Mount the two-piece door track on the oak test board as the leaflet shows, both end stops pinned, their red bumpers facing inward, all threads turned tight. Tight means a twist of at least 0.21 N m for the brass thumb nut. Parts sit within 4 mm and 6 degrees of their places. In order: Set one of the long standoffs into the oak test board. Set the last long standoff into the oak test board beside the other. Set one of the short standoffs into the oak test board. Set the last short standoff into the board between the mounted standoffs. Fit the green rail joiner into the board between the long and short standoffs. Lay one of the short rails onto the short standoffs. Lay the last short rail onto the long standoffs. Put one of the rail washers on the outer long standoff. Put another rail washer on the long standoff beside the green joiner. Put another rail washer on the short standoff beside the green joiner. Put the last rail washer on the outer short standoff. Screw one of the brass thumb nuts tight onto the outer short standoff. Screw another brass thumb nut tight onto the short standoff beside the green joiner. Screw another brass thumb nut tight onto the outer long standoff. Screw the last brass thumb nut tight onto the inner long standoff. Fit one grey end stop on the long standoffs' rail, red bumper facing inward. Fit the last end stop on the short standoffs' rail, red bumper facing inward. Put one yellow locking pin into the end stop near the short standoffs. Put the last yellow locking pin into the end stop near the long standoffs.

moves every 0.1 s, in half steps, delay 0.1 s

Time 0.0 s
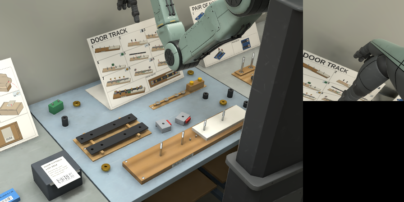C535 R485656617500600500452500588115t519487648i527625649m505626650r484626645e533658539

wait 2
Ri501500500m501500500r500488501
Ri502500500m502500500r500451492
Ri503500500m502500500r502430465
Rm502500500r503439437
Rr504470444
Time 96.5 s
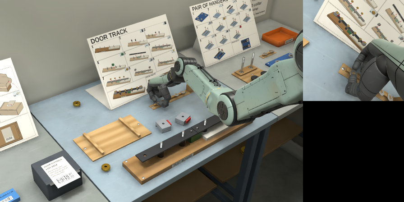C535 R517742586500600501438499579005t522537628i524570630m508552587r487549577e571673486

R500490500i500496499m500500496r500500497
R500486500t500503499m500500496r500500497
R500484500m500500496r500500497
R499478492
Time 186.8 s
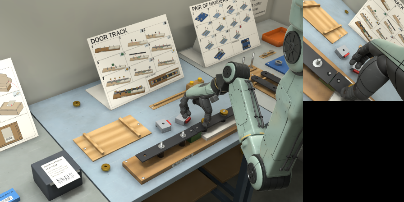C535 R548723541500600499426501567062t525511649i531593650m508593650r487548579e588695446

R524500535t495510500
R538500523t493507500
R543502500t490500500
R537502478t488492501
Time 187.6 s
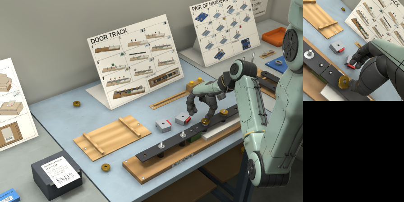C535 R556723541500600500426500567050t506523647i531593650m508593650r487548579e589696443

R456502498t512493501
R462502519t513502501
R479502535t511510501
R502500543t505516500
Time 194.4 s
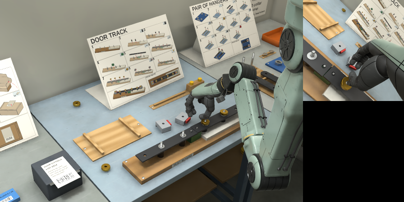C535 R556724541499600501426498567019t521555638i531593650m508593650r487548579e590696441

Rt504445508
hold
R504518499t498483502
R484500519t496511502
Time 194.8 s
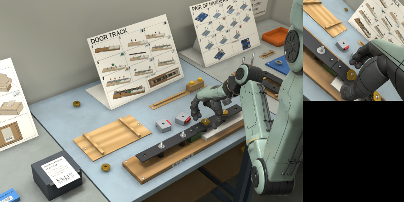C535 R560724535500600500426500567070t525503647i531593650m508593650r487548579e590696439

R469492523t496516502
R464492508t497512501
R464496495
R462498505t501507500
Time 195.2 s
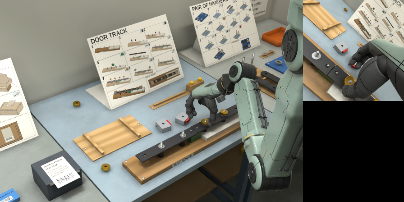C535 R553723538501600499426501567061t518513649i531593650m508593650r487548579e589696443

R465500522t502510500
R481502537t499512500
R502502545t496514499
R526502537t492511499
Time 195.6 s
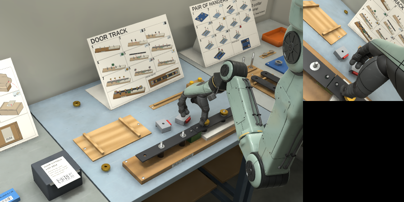C535 R548723542501600499426501567057t528517649i531593650m508593650r487548579e588695449

R540500524t489509499
R546500506t484507499
R544500492t479502500
R532500481t475495501
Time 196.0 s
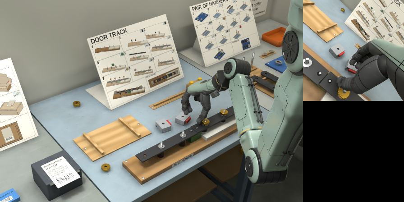C535 R553723543499600499427501568041t541532646i531593650m508593650r487548579e589695447

R517500475t472486502
R498500477t470479502
R484500485t469473502
R479500502t467471500
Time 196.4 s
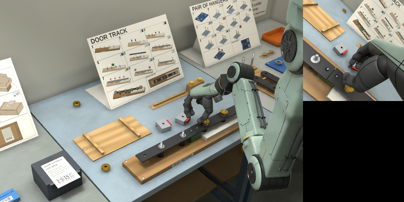C535 R551723539499600500426500568035t527539645i531593650m508593650r487548579e589696442

R480500521t471471499
R495502538t475473497
R516502546t477478496
R539502542t476485495
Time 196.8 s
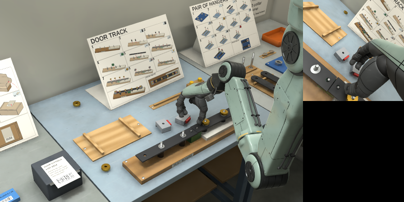C535 R546723542500600499427501568058t521516649i531593650m508593650r487548579e587695448

R553502530
R559504511t467490496
R558504494t464488496
R548504480
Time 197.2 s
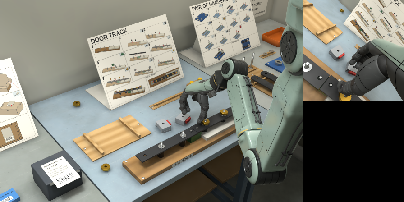C535 R551723544499600498428500570049t536524648i531593650m508593650r487548579e589695447

R531506473t461476497
R510506477t461471497
R489510492t463478495
R468506508t499503500
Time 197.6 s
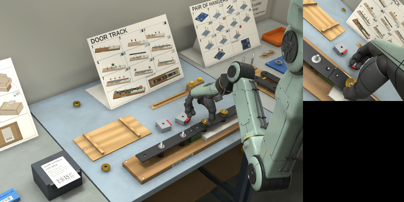C535 R554723538500600499427500569069t501505645i531593650m508593650r487548579e589696442

R462502519t517514504
R477500528t519517504
R493500535t521524504
R510508532t524530502
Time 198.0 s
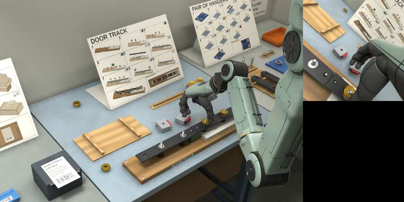C535 R550722543501600499426501567074t503500646i531593650m508593650r487548579e588695449

R525514521t522529500
R531514500t519531499
R528516479t514531498
R512516466t511526497
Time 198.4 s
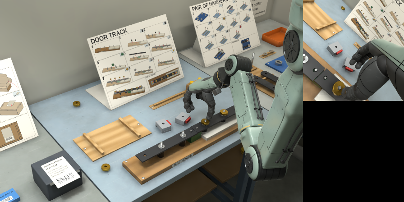C535 R555722545502600499425502566056t520518648i531593650m508593650r487548579e589695449

R491516460
R470516464t512510498
R456514476t516507500
R450516495t518509500
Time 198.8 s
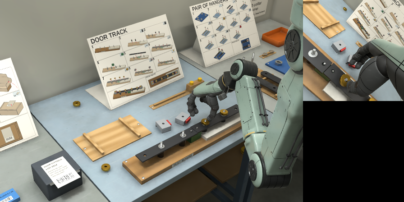C535 R555722539502600500425502566049t515524647i531593650m508593650r487548579e589696444

R456518518t516512499
R473518536
R501504539t493493501
R526496527t488488502
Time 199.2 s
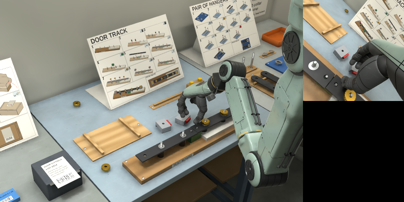C535 R548724544501600499425502566040t533533647i531593650m508593650r487548579e587695449

R539498511t488488501
R538500495t493491501
R534504480t492486501
R524504480t492480502
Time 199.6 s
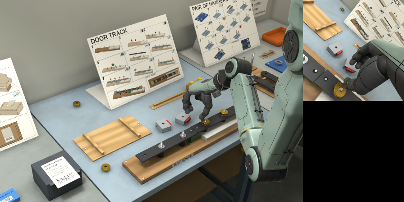C535 R554724546500600500426500567037t524537647i531593650m508593650r487548579e589695448

R519504485t492473502
R510504488t497471502
Rt501477501
Rt503496500
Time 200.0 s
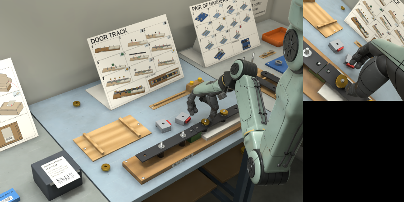C535 R557724544500600500426500567062t515512648i531593650m508593650r487548579e589695447

Rt503508500
R498500502t503511500
Rt502509500
Rt502507500
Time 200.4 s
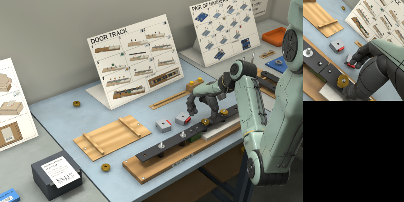C535 R557724544500600499426500567060t518514649i531593650m508593650r487548579e589695447

Rt502508500
R496500501t502508500
Rt503509500
R503500486t503510500
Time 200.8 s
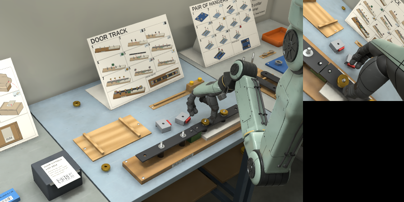C535 R557724544500600499425501567059t518515649i531593650m508593650r487548579e589695447

R512500457t504511500
R511500449
R505498470
Rt499497500
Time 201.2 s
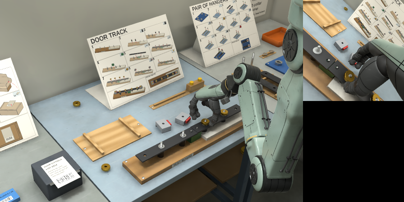C535 R559724536500600500425500567048t521525649i531593650m508593650r487548579e590696439

R502502502t498495500
Rt498495500
Rt499497500
hold
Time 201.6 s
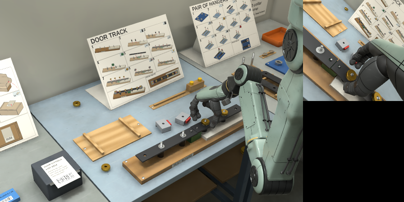C535 R559724537500600500426500567053t520521649i531593650m508593650r487548579e590696440

R503498496t500499500
R503500496
hold
R500500500
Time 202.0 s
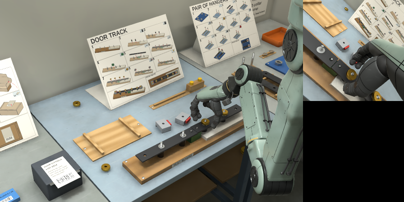C535 R559724536500600500426500567054t520520649i531593650m508593650r487548579e590696439

hold
R498500502
R488502512
R474502522
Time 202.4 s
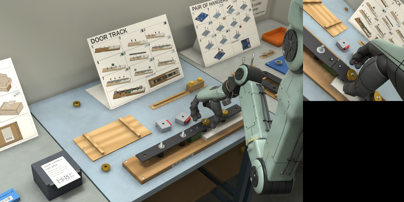C535 R558724537500600499426500567054t520520649i531593650m508593650r487548579e590696440

R465502512
R464500497
R463500503
R464500520t502509500
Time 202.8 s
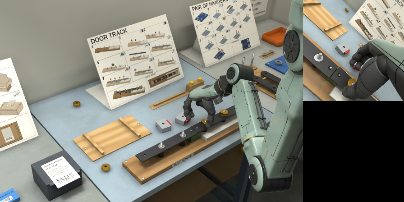C535 R551724538500600499426501567062t520512649i531593650m508593650r487548579e589696442

R479500537t500511499
R500498545t497512499
R522500537t493510499
R538498527t489513499
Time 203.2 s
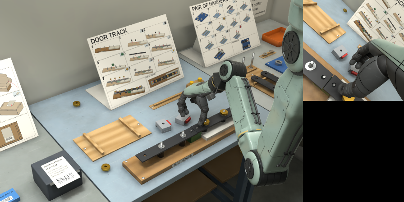C535 R549724544500600498426501567060t535513649i531593650m508593650r487548579e588695448

R543498510t482514499
R542500495t474511499
R533500484t470506499
R521500475t467498500
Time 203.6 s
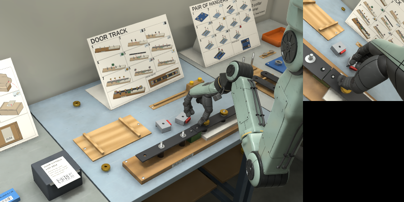C535 R554724541499600499427500568039t539534646i531593650m508593650r487548579e589696444

R527500474t466491500
R537500478t467489499
R528500491t473494497
Rt500495501
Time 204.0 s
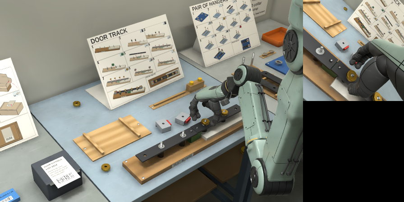C535 R560724536500600500426500567050t503523646i531593650m508593650r487548579e590696439

R496500497t514496503
Rt517498503
R500500498500498500500t511503501i500497500m500498500
R507500497500486500500t505507500i500494500m500495500
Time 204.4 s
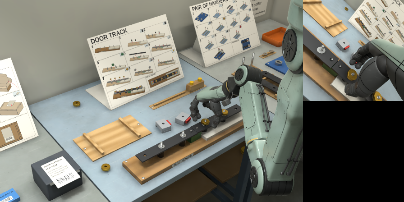C535 R559724536500600500425500567053t518520649i531592650m508592650r487548579e590696439

R511502496500472500500i500494500m500495500
R513502494500468500500t501505500i500495500m500495500
R518500493500468500500i500497499m500499499
R518500489498478500500t500506499i499493499m500498499r500500498
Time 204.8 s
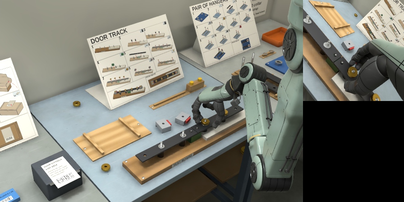C535 R562724535500600501413500548044t520527649i531592651m508587650r487548579e590696443

R519500487498494500500t500506498i500490498m500498499r500500497
R517500487498512500500t500506498i500486498m500496499r500500496
R513500484498530500500t501504499
R507500483498550498500t501503499i499488498m500492498r500501498
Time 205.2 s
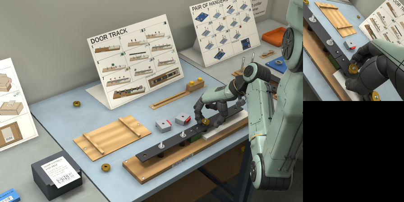C535 R563724534499600500416499555040t520533647i532593651m508592650r487548576e590696440

R505502483498566498500t500504500i498487498r500501498
R503502484500568498500m500489498
R503500484500566498500t500504500i498486498m500488498
R501500484500562500500t500504499i498485498r500500499
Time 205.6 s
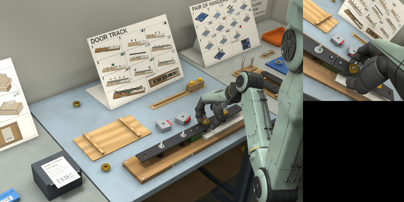C535 R562724532500600500452500588037t520537647i532594651m508592650r487549574e591696428

R499502484500560500500i497484498
R497502481498558500500t500503498i497483497m500489497r500501498
R495500483498558500500t501503499
R491502484498558498500t501503499i497481497m500489497r500501497
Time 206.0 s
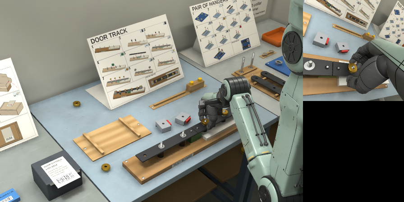C535 R561724531499600500494500600032t521541645i532595651m508589650r487550572e593696424

R489502484498558498500t500503499
R487500483500560500500t500503499i497481497m500489497r499501497
R484500485500564500500t500501500m500490497
R482500489498570500500t500499500i498482497r500501498
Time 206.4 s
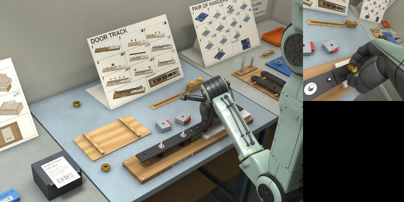C535 R558724531500600501539500592028t521544644i532594651m508589650r486551569e591696431

R481500492498574500500t500497501i498483497m500491497
R481500492498570500500t500496502i497484498m500492498
R481500494498560500500t500496501i497485498
R485500493498540500500t500498501
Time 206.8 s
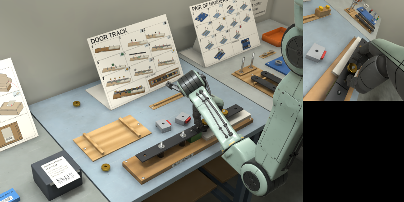C535 R556724532500600501579500561033t521541646i533594651m508591650r487552568e582695444

R490500490498518500500
R490500488498506500500
R492500488t500501500i496484498
Rt500499500
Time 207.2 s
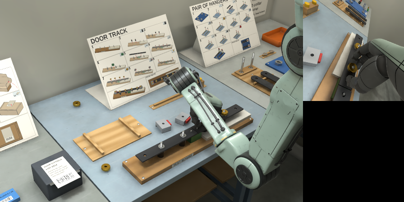C535 R556724532500600500584500555033t521540646i534594651m508591650r487552568e580695446

R497500493
R506500501
R513500506500498500500t500499500i496485498
R514500511500494500500t499488503i497493499m500497500r500498509
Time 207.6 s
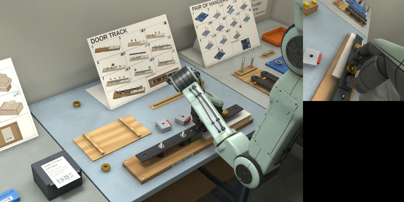C535 R557724534500600500583500556027t521539646i532587650m508585649r487552568e581695446

R512500510500482500500
R509498508500464500500
R503498505500444500500r500499505
R502500502502432500500i500501500
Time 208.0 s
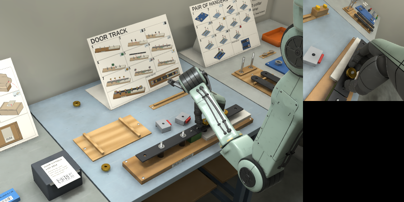C535 R559724536501600499565501576037t519528649i530583650m508584650r487549577e585696442

R502500500502426502500
R502498498502428502500i501501500
R500498500502434500500
R500500500502436500500
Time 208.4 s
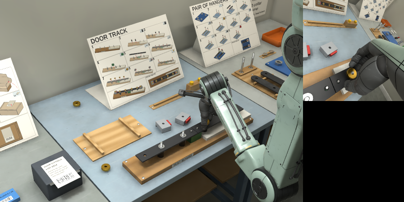C535 R559724536501600499517501599038t520528649i531584650m508584650r487549579e591696432

R500500500502438502500
R502500500502440502500
R502500500502440502500
R502500500500438500500
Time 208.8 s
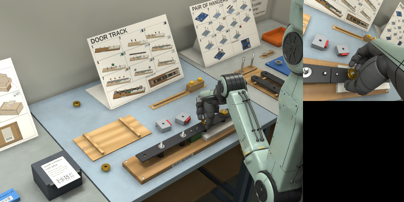C535 R559724536500600500470500596038t520528649i531584650m508584650r487549579e591696430

R502500502500436500500
R502500502500440502500
R500500500500462502500
R500498500500486500500
